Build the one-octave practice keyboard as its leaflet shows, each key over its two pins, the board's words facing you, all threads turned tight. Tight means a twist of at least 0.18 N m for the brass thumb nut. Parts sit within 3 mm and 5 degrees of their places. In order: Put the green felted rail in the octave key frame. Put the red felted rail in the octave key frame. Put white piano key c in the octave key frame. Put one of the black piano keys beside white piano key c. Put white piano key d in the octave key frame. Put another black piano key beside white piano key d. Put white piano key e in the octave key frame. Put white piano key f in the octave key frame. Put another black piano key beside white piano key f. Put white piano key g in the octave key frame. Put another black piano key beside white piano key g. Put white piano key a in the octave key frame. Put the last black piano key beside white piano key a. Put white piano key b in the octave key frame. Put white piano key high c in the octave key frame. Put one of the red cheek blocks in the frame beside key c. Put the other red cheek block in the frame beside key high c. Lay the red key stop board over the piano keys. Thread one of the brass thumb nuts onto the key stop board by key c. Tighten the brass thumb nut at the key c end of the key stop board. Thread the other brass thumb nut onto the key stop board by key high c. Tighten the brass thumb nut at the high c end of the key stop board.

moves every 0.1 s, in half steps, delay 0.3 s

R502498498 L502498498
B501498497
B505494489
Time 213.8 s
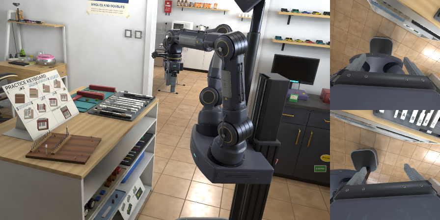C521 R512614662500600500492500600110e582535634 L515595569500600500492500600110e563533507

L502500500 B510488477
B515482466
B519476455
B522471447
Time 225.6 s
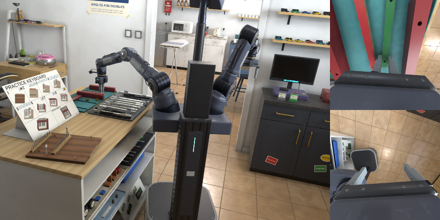C521 R654613734500600500600500506110e624535664 L391672773500600498529502596017e447587726

L511418464500492500500
L519432435500484500500e531414463
L526454410500478500500
L529478391500474500500
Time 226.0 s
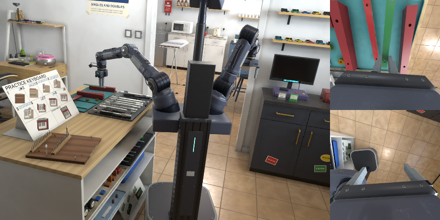C521 R654613734500600500600500506110e624535664 L392657770500600498527502596017e450576722

L532492382500472500500
L534498380500470500500
L534498384498470500500
L532498382498472500500
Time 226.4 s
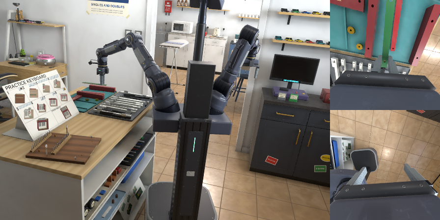C521 R654613734500600500600500506110e624535664 L398651748500600499508501600017e457557710

L532498380500470500500
L530500383500470500500
L530500379500470500500
L528498379500470498500
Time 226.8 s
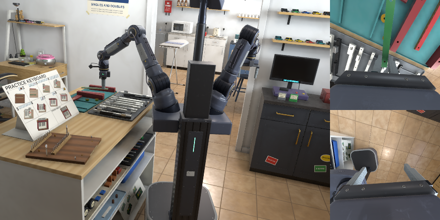C521 R654613734500600500600500506110e624535664 L406651720500600499483501599017e462546695

L525498377500470498500
L524498382498470500500
L522498382498470500500
L524500380500470500500
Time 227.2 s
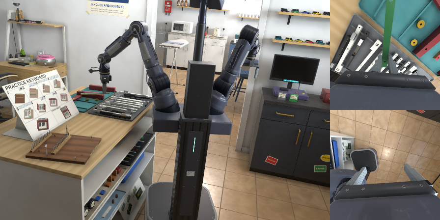C521 R654613733500600500600500506110e625535664 L412651697500600499464501593017e467539680

L520500382500470500500
L518498382500470500500
L516498381500468500500
L517500378500468500500
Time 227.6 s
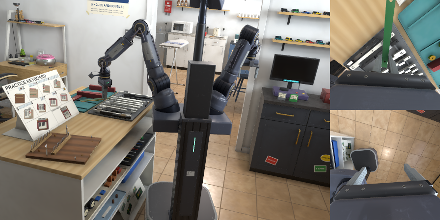C521 R654613733500600500600500506110e625535664 L417651668500600500441500581017e471537667

L515500379498468500500
L514500379498468500500
L510500382500470500500
L509500378500470500500
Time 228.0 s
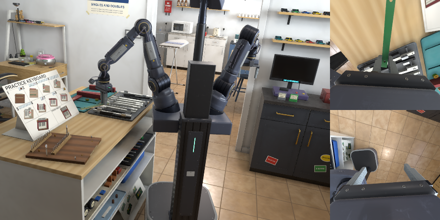C521 R654613733500600500600500506110e624535664 L421651645500600500426500567017e471537667

L508500380498468500500
L507500378498468500500
L507500378500468500500
L508500380500468500500
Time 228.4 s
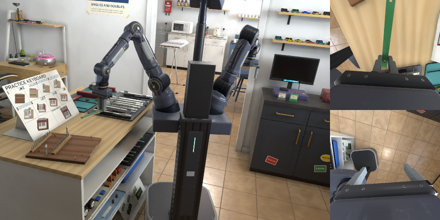C521 R654613733500600500600500506110e624535664 L423651619500600500412500548017e454546674

L507500388500470500500
L508498396500472500500
L507498416498478500500
L505498433498482500500
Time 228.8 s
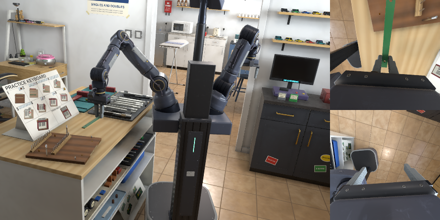C521 R654613733500600500600500506110e625535664 L425651594501600501403500526017e438560663

L503498451498486502500
L504500467500490502500
L502500486500496500500
hold
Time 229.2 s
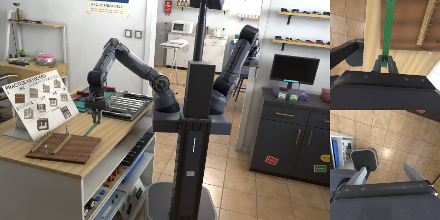C521 R654613733500600500600500506110e625535664 L426651578500600500401500511017e433568652

L500498500
hold
hold
hold
L500500502
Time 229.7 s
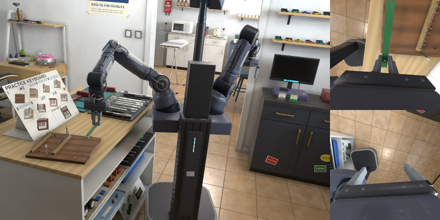C521 R654613733500600500600500506110e624535664 L426651576500600500400500510017e433569650

L498500502
hold
L500498502
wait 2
B496502500
B486507499
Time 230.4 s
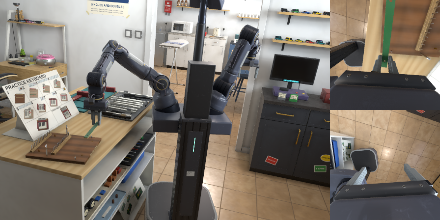C521 R654613733500600500600500506110e624535664 L426651577500600500400500510017e433569651

B475513499
B473514500
B481510500
hold
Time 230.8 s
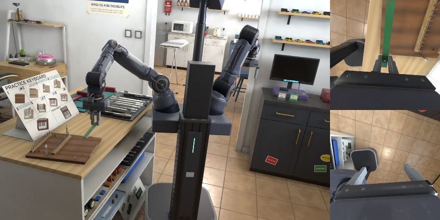C521 R652614728500600500600500506110e622535658 L423651572500600500400500510017e430569645

hold
hold
hold
hold
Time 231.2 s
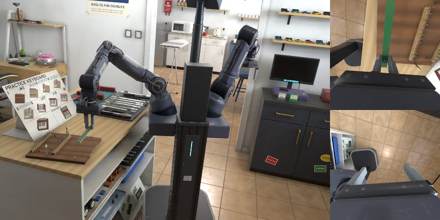C521 R649613722500600500600500506110e620535653 L421651566500600500400500510017e428569640

hold
hold
L506510501
L512524500
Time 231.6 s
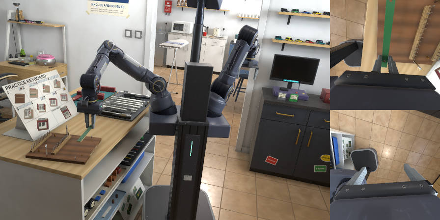C521 R649613722500600500600500506110e620535653 L421651566500600500400500510017e428569640

L510534499
L504540499
L502540500
L502538502
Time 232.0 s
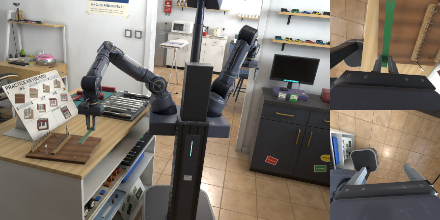C521 R650613722500600500600500506110e620535653 L422657566500600500400500510017e427570639

L502528502
L500520502
L500512500
L500508500
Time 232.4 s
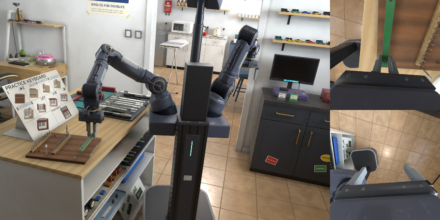C521 R649613722500600500600500506110e620535653 L422664566500600500400500510017e425574637

L502504500
hold
hold
hold
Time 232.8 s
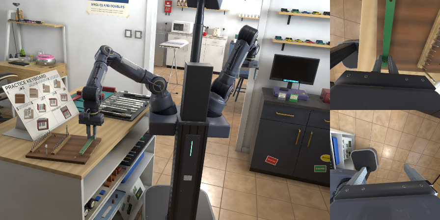C521 R649613722500600500600500506110e620535653 L422666566500600500400500510017e425575637

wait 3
L500502500
L498506500
L498510500
L498510500
L500510498
L500510500
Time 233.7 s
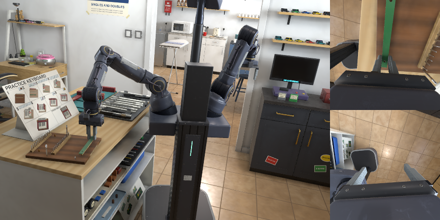C521 R649613722500600500600500506110e620535653 L422668566500600500400500510017e425576637

L500510500
L500510502
L502510500
hold
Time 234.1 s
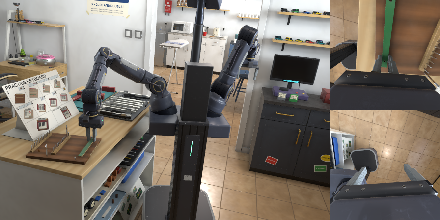C521 R649613722500600500600500506110e620535653 L422670566500600500400500510017e424577636

L500500500
hold
hold
hold
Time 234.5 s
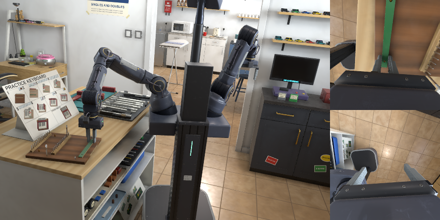C521 R650613722500600500600500506110e620535653 L422671566500600500400500510017e424578636

hold
hold
L502500500500500500510
L502500500500500500508
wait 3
L500498500
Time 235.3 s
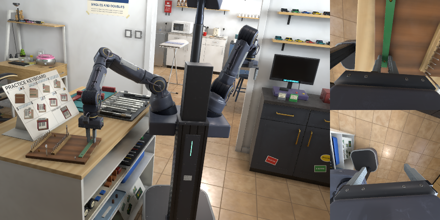C521 R649613722500600500600500506110e620535653 L422671566500600500400500510021e424578636

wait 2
L500482500
L500462502
L500438512500504500500
L496422527500506500500
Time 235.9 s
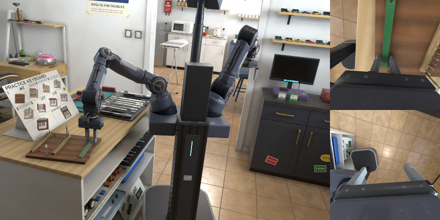C521 R649613722500600500600500506110e620535653 L422671566501600501400500510025e424577636

L490428558500512500500
L484448589500520500500
L479472610500526500500
L478490616500526500500
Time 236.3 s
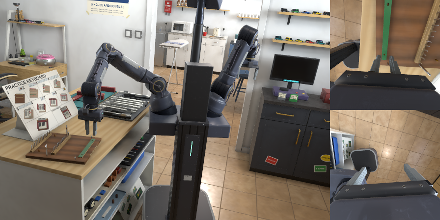C521 R649613722500600500600500506110e620535653 L421657570500600500401500513025e429567644

L478498620502528500500
L477500622502528500500e556452555
L476500620500528500500
L477500622500528500503
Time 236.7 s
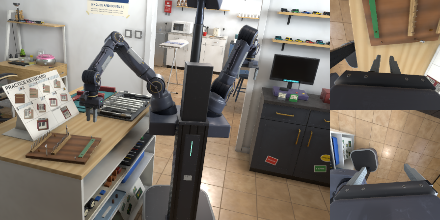C521 R649613722500600500600500506110e620535653 L416652593500600500405500531025e440553659

L479498622500528500500
L476498620500528500500
L476498620502528500500
L477500622502528500500
